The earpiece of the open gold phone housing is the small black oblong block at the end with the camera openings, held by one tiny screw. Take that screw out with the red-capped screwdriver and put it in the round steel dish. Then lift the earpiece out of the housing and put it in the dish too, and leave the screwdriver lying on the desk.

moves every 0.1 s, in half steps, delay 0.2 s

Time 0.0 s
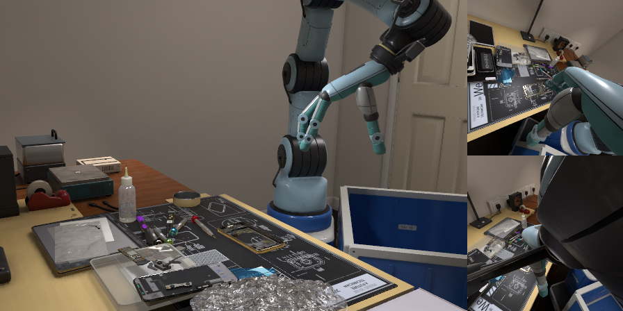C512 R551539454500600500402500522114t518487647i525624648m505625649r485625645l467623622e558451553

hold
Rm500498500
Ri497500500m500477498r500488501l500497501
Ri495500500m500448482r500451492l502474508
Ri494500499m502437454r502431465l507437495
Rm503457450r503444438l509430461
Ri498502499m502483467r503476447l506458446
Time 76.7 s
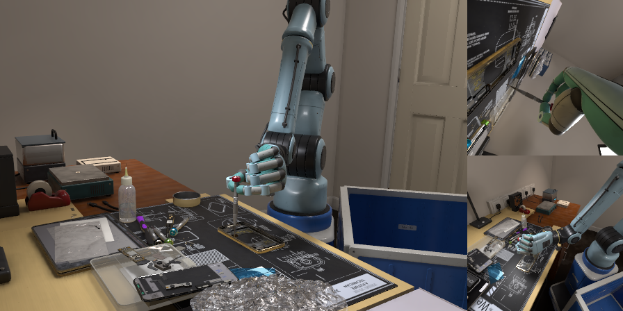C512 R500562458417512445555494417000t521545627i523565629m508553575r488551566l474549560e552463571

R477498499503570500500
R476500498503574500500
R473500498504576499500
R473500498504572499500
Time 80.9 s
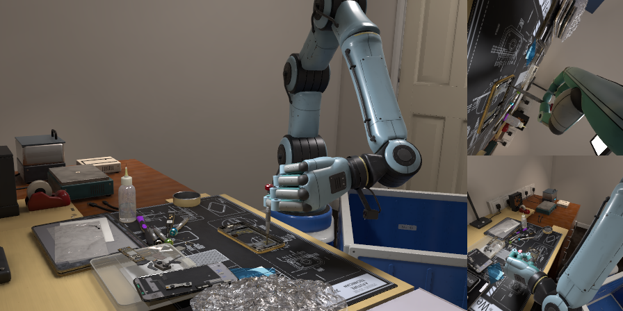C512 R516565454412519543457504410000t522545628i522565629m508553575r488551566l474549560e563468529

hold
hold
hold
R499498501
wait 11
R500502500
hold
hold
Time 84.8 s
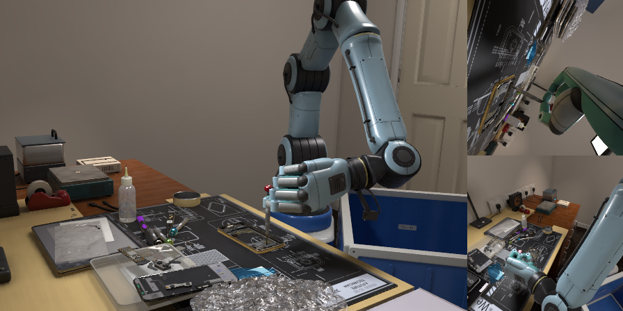C512 R516566454412519543457504410000t521545628i522565629m508553575r488551566l474549560e563468528

R501502504500458500500
R501502504500456500500
R500502508497456500500
R501502510497456500500
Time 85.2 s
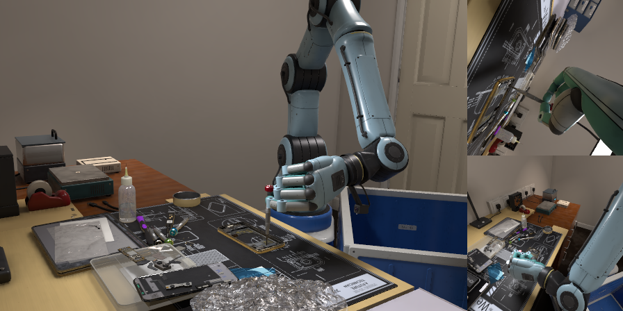C512 R516566454404519522478504402000t521545627i522565630m508553575r488551566l474549560e562465537

R500502506499456499500
R501502504500456500500e476494577
R500502506500456500500e476496577
R498500507499456499500
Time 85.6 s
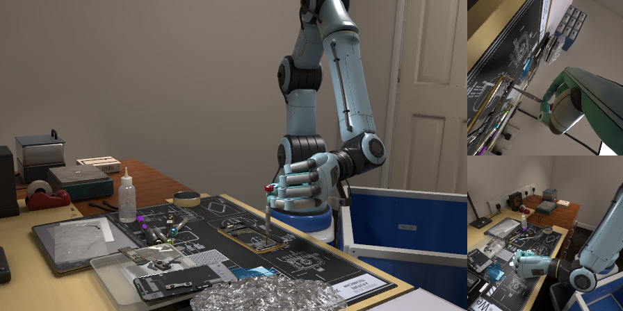C512 R516566453402519496505503400000t521545627i522565630m508553575r488551566l474549560e558463549

R497500508499456499500
R497500506500456500500
R498502504500456500500
R498500504500456500500
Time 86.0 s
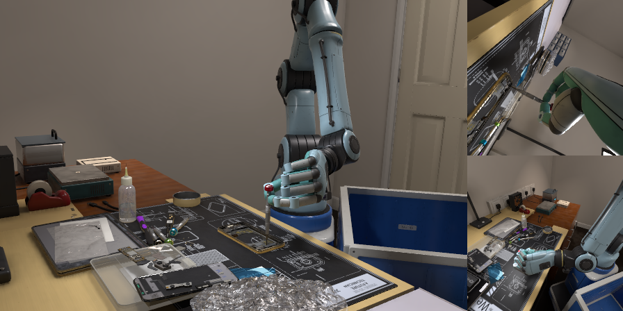C512 R516566453406519471530502405000t521545628i522565630m508553575r488551566l474549560e554462561

R498502507500458500500
R500502506500470500500
hold
hold
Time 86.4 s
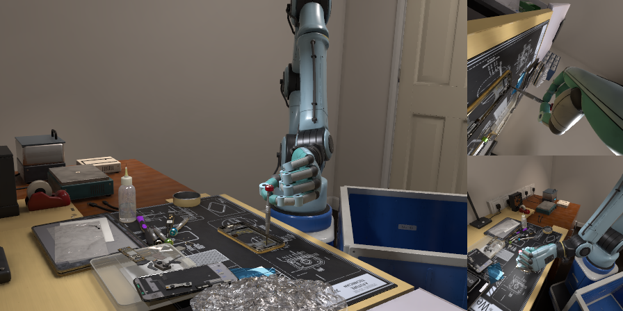C512 R517566453417518448553503415000t521545627i522565630m508553575r488551566l474549560e553463572

hold
hold
R496500498501486499500
R494500500501472499500
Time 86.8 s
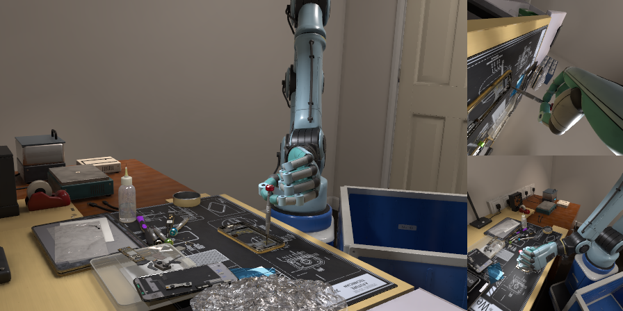C512 R517566453419519445557503418000t521545627i522565630m508553575r488551566l474549560e553463574

R494500503500460500500
R494500505499458499500
R494502505499456499500
R493502504500456497500
